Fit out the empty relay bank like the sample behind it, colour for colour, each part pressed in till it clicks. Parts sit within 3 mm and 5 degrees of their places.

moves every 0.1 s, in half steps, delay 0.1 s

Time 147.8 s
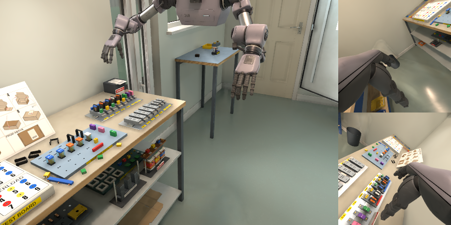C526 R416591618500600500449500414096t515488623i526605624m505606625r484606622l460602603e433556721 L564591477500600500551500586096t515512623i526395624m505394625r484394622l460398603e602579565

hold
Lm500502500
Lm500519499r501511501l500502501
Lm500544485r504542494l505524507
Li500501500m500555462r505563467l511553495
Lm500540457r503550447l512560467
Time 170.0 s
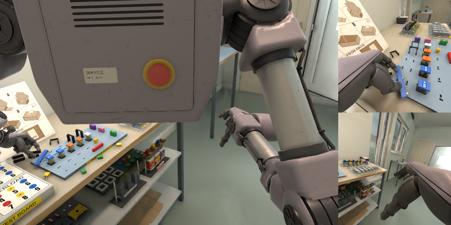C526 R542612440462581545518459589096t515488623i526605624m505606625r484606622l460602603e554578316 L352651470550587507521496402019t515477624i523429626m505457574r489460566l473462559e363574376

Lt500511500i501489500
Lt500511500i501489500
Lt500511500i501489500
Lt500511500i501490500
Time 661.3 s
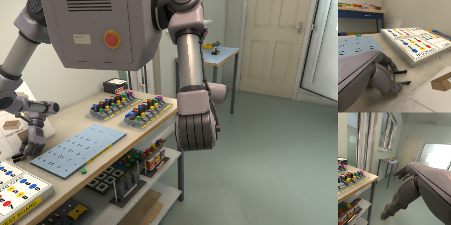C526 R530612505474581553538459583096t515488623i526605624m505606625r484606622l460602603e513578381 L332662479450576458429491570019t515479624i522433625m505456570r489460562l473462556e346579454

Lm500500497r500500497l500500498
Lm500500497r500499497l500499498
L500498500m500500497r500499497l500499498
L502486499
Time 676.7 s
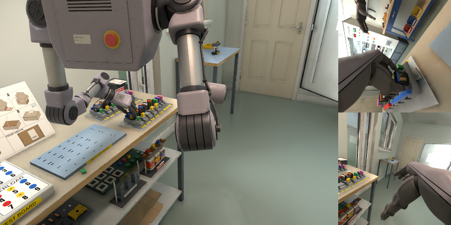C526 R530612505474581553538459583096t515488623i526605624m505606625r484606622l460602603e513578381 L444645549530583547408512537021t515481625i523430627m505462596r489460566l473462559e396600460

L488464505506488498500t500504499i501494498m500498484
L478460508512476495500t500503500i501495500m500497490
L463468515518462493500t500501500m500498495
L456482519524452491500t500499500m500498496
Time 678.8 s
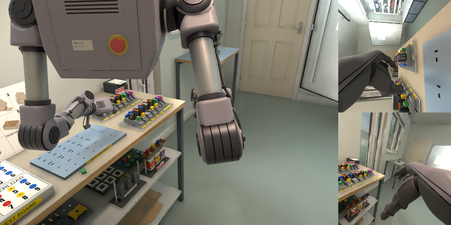C526 R526612490466581548524459588096t515488623i526605624m505606625r484606622l460602603e530578363 L415639526485562577408519466028t515483625i523425626m505456574r489460566l473462559e403596398

B437469560
L503502497500498500500 B438469559
B438469558
B442471555
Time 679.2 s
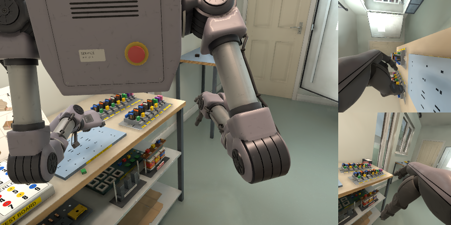C526 R524612473458581541509459591096t515488623i526605624m505606625r484606622l460602603e550578349 L408638490471562573415520451028t515483625i523425626m505456574r489460566l473462559e419596362

B446474551
L498500501 B453477544
B460481537
B469485529
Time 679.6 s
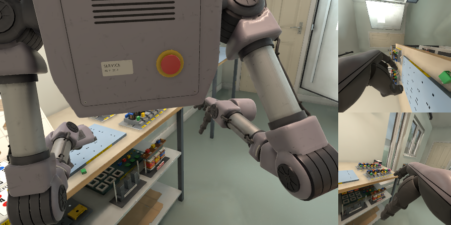C526 R525612459453581535496459591096t515488623i526605624m505606625r484606622l460602603e567578341 L408639459461562569423520439028t515483625i523425626m505456574r489460566l473462559e435596336

B478490521
B488495511
hold
hold
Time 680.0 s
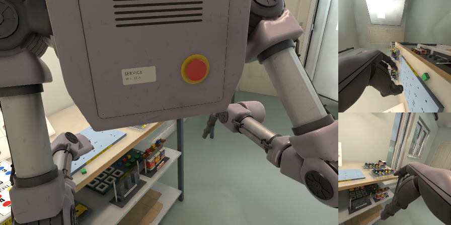C526 R525612454451581532491459591096t515488623i526605624m505606625r484606622l460602603e572578339 L409639448458561567427520435028t515483625i523425626m505456574r489460566l473462559e441596329

hold
hold
hold
hold
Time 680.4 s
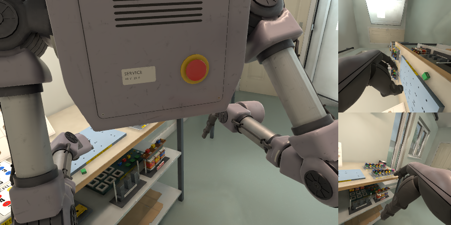C526 R525612455451581532491459591096t515488623i526605624m505606625r484606622l460602603e572578339 L408639449458561567426520435028t515483625i523425626m505456574r489460566l473462559e440596329

L500518503t500498500i500502500
L498538504500502500500t500495500i500505500
L497566505t500495500
L497584505500502500500t500495500i500505500
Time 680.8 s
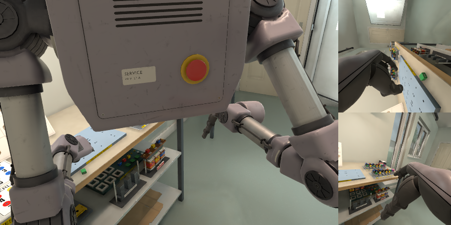C526 R525612455451581532491459591096t515488623i526605624m505606625r484606622l460602603e572578339 L408644449458561567426520436023t515480625i523428626m505456574r489460566l473462559e438596331

L498578501t500499500i500501500
L500560500t501488497i499512497m500500499r500500499l500500499
L500540497t500499500i500501500m500500501r500500501l500501500
L500526500t500495499i500504499m500501500r500499500
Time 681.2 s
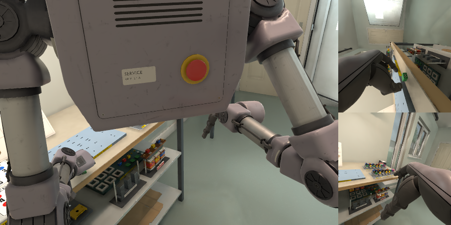C526 R525612455451581532491459591096t515488623i526605624m505606625r484606622l460602603e572578339 L408659450458561567426520436011t516472623i522436624m505456574r489460565l473462559e434598334

L500512500t499503501i500496501m500500501r500500501
L500506500
Lt500503501i500497501
Lt501503501
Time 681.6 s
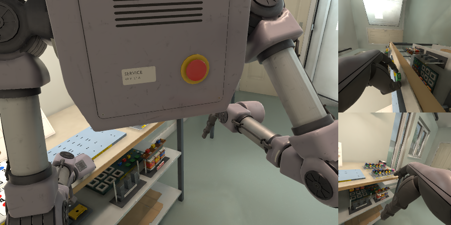C526 R525612455451581532491459591096t515488623i526605624m505606625r484606622l460602603e572578339 L408661450458561567426520436014t514473624i522432626m505456575r489460566l473463559e434598335

L500502500t501504501
hold
Lt501501501i500501500
Lt501496500i499505500
hold
Lt501495500i499505500
Li500505500
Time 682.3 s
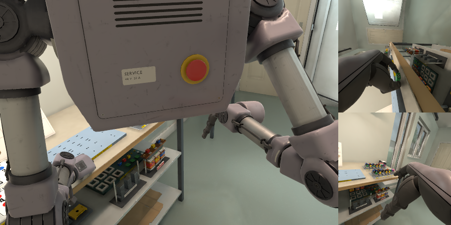C526 R525612455451581532491459591096t515488623i526605624m505606625r484606622l460602603e572578339 L408661450458561567426519436009t513470624i522437626m505456575r489460566l473463559e434598335

Lt501496500i499505500
Lt501495500i499506500
Lt502494499i500506498m500500499r500500499
Lt502488496i499512495m500500497r500500497l500500498
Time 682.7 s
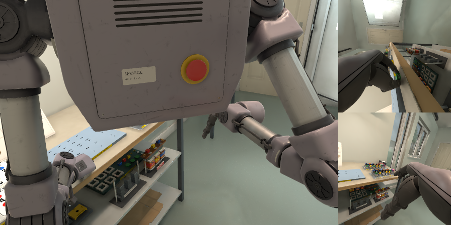C526 R525612455451581532491459591096t515488623i526605624m505606625r484606622l460602603e572578339 L408661450459561567426520436005t514468625i522439627m505456575r489460566l473463559e434598335

Lt503483494i499517492
Lm500500497r500500497l500500497
Lt503488497i499513496m500500497r500500497
Lt502493498i499509497m500500497r500500497l500500498
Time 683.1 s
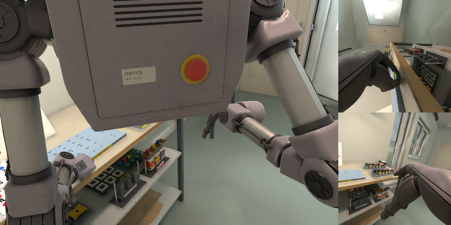C526 R525612455451581532491458591096t515488623i526605624m505606625r484606622l460602603e572578339 L408661450459561567426520436003t513466624i522440625m505456572r489460563l473463557e434598335

Lt503492498m500500497r500500497l500500498
L500500500t503489497i499511496m500500497r500500497l500500498
Lt503492498i500509498m500500497l500499498
L500498500m500500497r500499498l500499498
